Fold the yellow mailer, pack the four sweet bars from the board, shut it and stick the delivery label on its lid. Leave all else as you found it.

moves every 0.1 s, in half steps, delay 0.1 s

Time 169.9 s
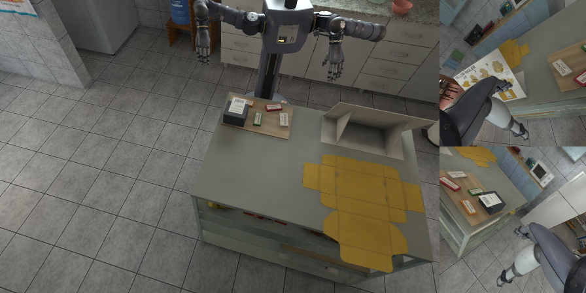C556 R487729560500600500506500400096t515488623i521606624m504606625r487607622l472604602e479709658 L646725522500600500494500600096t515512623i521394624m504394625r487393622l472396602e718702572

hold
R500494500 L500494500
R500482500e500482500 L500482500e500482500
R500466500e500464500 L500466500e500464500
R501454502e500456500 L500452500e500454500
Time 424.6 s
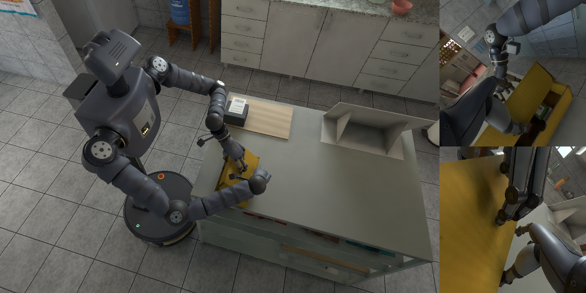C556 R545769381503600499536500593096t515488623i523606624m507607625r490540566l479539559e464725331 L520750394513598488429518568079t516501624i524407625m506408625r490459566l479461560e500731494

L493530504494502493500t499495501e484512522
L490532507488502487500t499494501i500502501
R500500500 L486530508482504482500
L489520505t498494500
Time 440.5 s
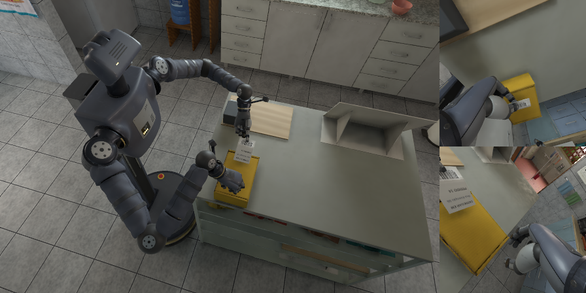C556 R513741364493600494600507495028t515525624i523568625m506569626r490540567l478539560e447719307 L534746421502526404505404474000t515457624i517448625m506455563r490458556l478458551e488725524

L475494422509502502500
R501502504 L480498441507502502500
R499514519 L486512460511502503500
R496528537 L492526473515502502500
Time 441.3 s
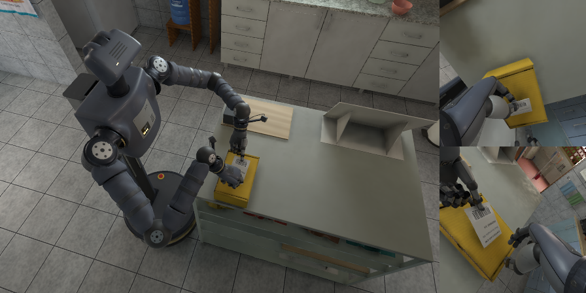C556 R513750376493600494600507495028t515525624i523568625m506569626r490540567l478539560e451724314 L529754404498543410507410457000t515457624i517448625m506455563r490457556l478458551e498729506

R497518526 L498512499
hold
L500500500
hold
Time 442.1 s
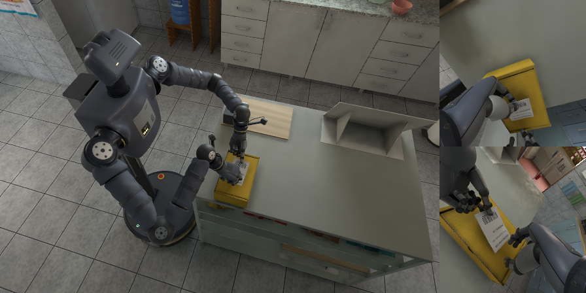C556 R513753379493600494600507495028t515525624i523568625m506569626r490540567l478539560e452727317 L529755404498544410506411456000t515457624i517448625m506455563r490457556l478458551e498729505

R510526514 Lt500501500i500498500
R507524510 Lt500503500i500497500
R504520505 Lt500503500i500496500
R501518502 Lt500509500i499492500m500500502r500501502l500501501
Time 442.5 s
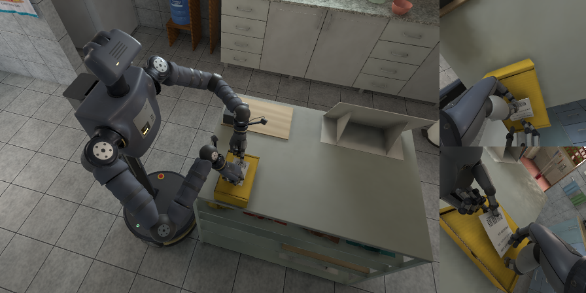C556 R515759382493600494600507495028t515525624i523568625m506569626r490540567l478539560e452729319 L529755404498544410506411456000t515460624i517445625m506455563r490457556l478458551e498729505

R500518500 Lt500509500i498489500m500500504r500500504l501503503
R499518498 Lt500507500i498490499m500501504r500502506l501502505
Lt500504500i498492499m500503505r500501503
R498508499 Lm500502505r500503504l500500502
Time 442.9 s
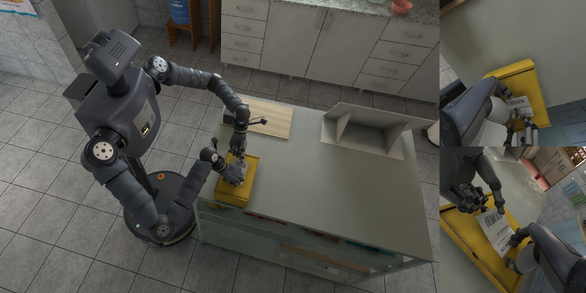C556 R515761382494600494600506495028t515525624i523567624m506569626r490540567l478539560e451730319 L529755404498544410506411456009t515469624i515433625m506457568r490459561l479461555e498729505

Ri500501501 Lr500502503l500500503
Ri500502501 Li500500501m500500502r500501503
R498508499 Li500502501m500500502r500500502l500500503
Ri501503501 Li500503501
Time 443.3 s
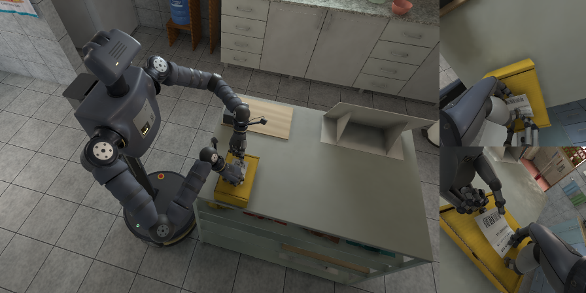C556 R515761382494600494600506495028t515525624i523567625m506569626r490540567l478539560e451730319 L529755404498544410506411456010t515470624i514431625m507458572r490460565l478461558e498729505

Li500504500m500499502r500499501
Ri501503502 L502500501i500504500
L504500505i500504499
Ri500504501 L504498507i500504499m500499501
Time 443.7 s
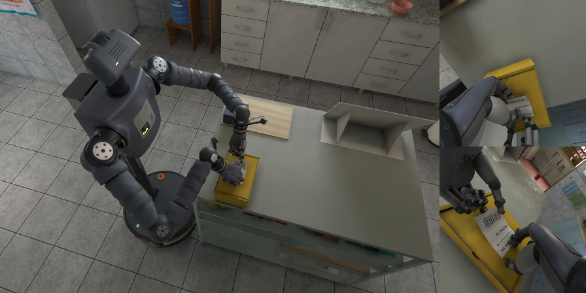C556 R515761382494600494600505495028t515525624i524567626m506569626r490540567l478539560e451730319 L529755404498544410506411456009t515470624i515434626m507457573r490460566l478461559e498729505

L504498507i500504499
L507498508
L507498510e503490510
L506498513i500504499
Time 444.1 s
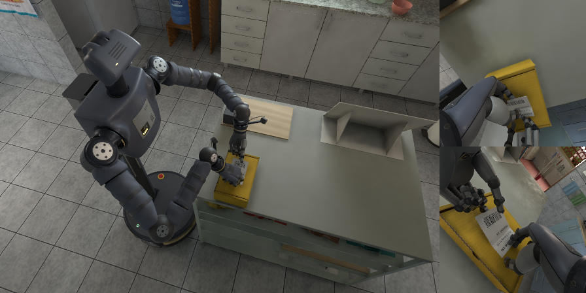C556 R515761382494600494600505495028t515525624i524568625m506569626r490540567l478539560e451730319 L529755405498544410506410456009t515470624i515434626m507457574r490460566l478461559e498728506

Ri500504501 L506498513
L507496515
L506496513i500501500
L505498509i500499500
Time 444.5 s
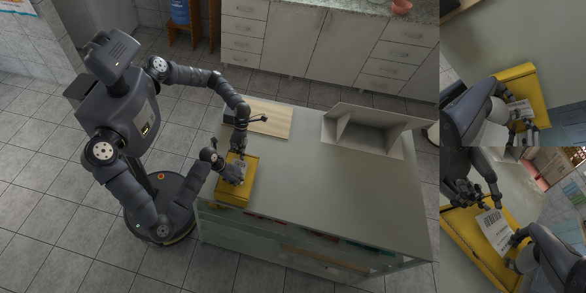C556 R515761382494600494600506495028t515525624i523568625m506569626r490540567l478539560e451730319 L530754408498544410506411456007t515470624i515438625m507457574r490460566l478461559e497727508

Ri501505501 L504498507
L505498509
L505498511
hold
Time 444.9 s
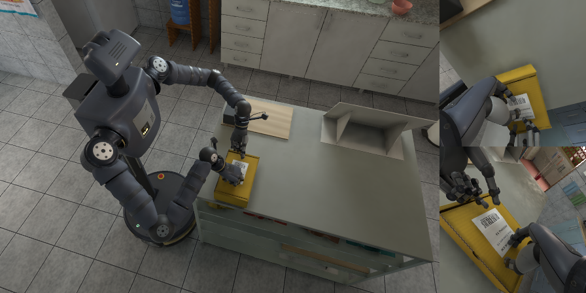C556 R515761382494600494600506495028t515525624i524568625m506569626r490540567l478539560e451730319 L531754410498544410506411456008t515470624i515437625m507456574r490460566l478461559e497727510

hold
hold
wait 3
L501502498
hold
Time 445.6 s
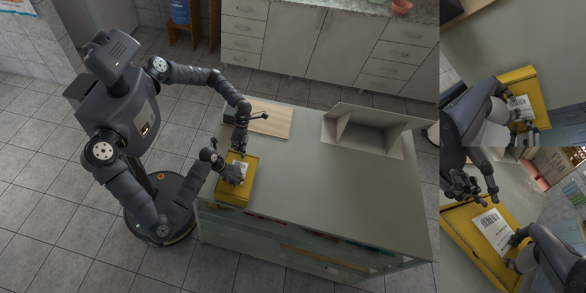C556 R515761382494600494600506495028t515525624i524568625m506569626r490540567l478539560e451730319 L531754410498544410506411456008t515470624i515437625m507456574r490460566l478461559e497727510

Ri501505502
hold
L503498503t500505500i499494500
Ri501506501 L509490522t500506500
L515480542499500498500
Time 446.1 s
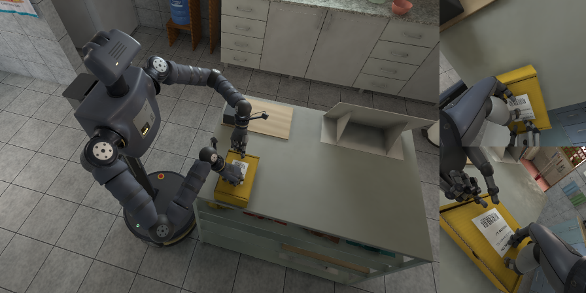C556 R515761382494600494600505495028t515525624i524568626m506569626r490540567l478539560e451730319 L531753411498544410506411456012t515472624i515434625m507456574r490460566l478461559e497726512

L515478558497498497500
Ri500506501 L512482569494494495500
Ri500507501 L512484582494492493500
L512484588491492492500
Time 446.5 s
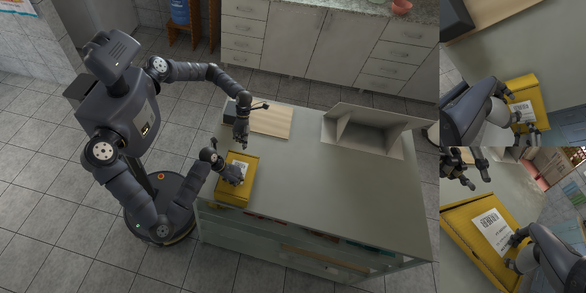C556 R515761382494600494600505495028t515525624i524568626m506569626r490540567l478539560e451730319 L534749422501542409505410458016t515475624i515431625m507456574r490460566l478461559e493723520

L511486580491492492500
L511490564494492493500
Ri501506500 L506496534
L503500510
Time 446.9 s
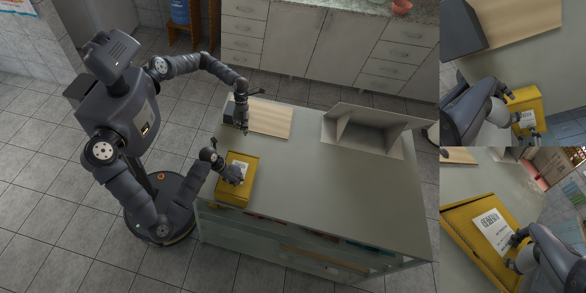C556 R515761382494600494600506495028t515525624i523568626m506569626r490540567l478539560e451730319 L536746441510537408502407463016t515475624i515431625m507456574r490460566l478461559e481716536

hold
hold
R499494498e508488500
R501480504i500506502
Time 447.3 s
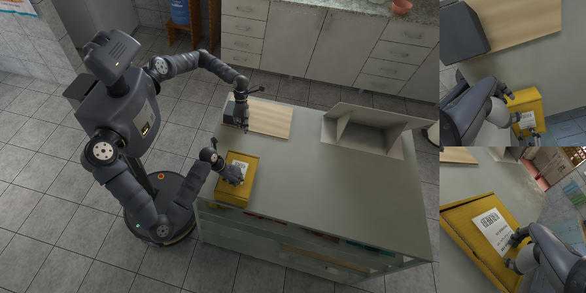C556 R515761382494600494600506495029t515525624i524569625m506569626r490540567l478539560e452729319 L536746441510537408502407463016t515475624i515431625m507456574r490460566l478461559e481716537

R507480525i500501501
R511492545i500496500
R508514535i500495499
R503530511i500496499
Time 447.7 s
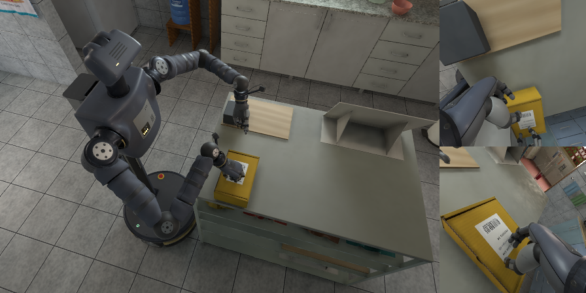C556 R517758388493600494600507495030t515525624i524571626m506569626r490540567l478539560e456729324 L536746441510537408502407463016t515475624i515431625m507456574r490460566l478461559e481716536

R498524501
hold
hold
R498510499
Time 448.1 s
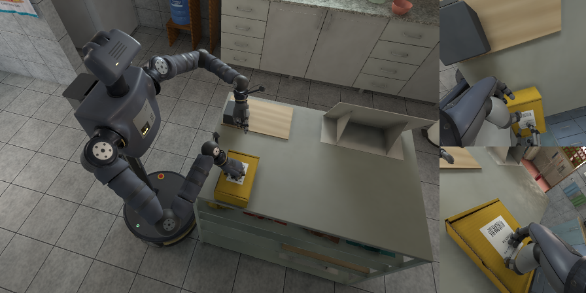C556 R517761388494600494600505495029t515525624i524569625m506569626r490540567l478539560e456730324 L536746441510537408502407463016t515475624i515431625m507456574r490460566l478461559e481716536

R498496499i499500501
R498482501
R506478519
R510490534
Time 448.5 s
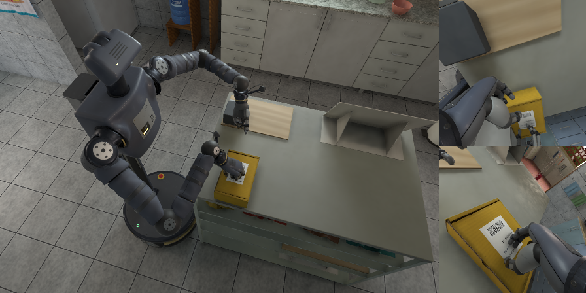C556 R517759389493600494600506495029t515525624i523569626m506569626r490540567l478539560e458729326 L536746441510537408502407463016t515475624i515431625m507456574r490460566l478461559e481716536

R508514527
R503530510
R500524500
Ri501501500
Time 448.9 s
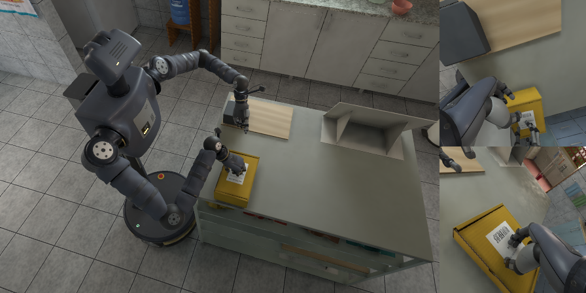C556 R519761394494600494600506495028t515525624i523567625m506569626r490540567l478539560e459731329 L536746441510537408502407463016t515475624i515431625m507456574r490460566l478461559e481716536

hold
R498510499
R498496499
R499482502e511486503
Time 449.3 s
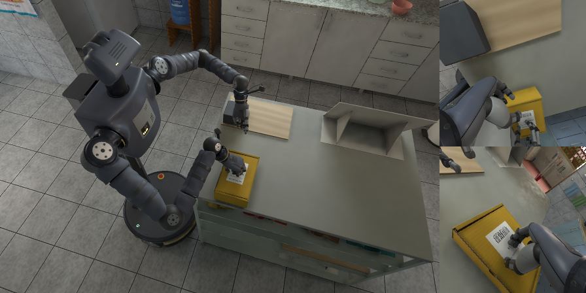C556 R519761394494600494600505495028t515525624i523568625m506569626r490540567l478539560e459731329 L536746441510537408502407463016t515475624i515431625m507456574r490460566l478461559e481716536

R506478519e522484516
R512490534
R510514526
R503530510
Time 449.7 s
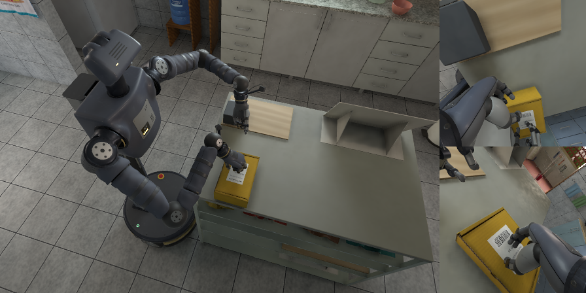C556 R520758397493600494600507495029t515525624i524569625m506569626r490540567l478539560e462729332 L536746441510537408502407463016t515475624i515431625m507456574r490460566l478461559e481716536

R498524501
hold
hold
R499510498
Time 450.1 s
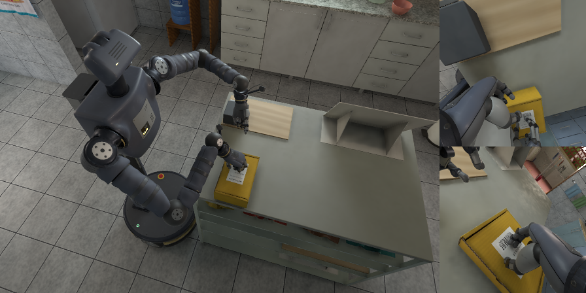C556 R521761399494600494600506495028t515525624i524568625m506569626r490540567l478539560e462730333 L536746441510537408502407463016t515475624i515431625m507456574r490460566l478461559e481716536

R498496499
R498482501
R506478519
R513490536
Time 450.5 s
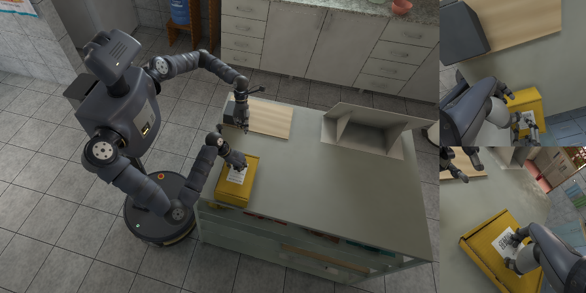C556 R521759399493600494600507495028t515525624i524568625m506569626r490540567l478539560e462730334 L536746441510537408502407463016t515475624i515431625m507456574r490460566l478461559e481716536

R510514526
R503530510
R498524499
R497512497
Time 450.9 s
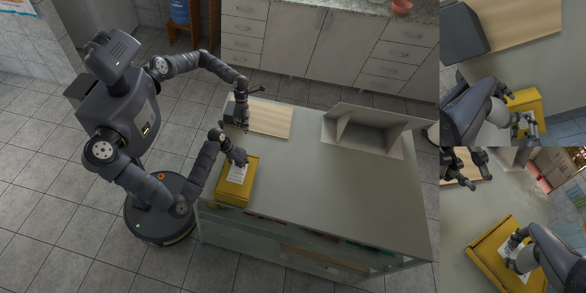C556 R523761404493600493600506495028t515525624i524567625m506569626r490540567l478539560e464730338 L536746441510537408502407463016t515475624i515431625m507456574r490460566l478461559e481716536

hold
hold
hold
Ri500502501
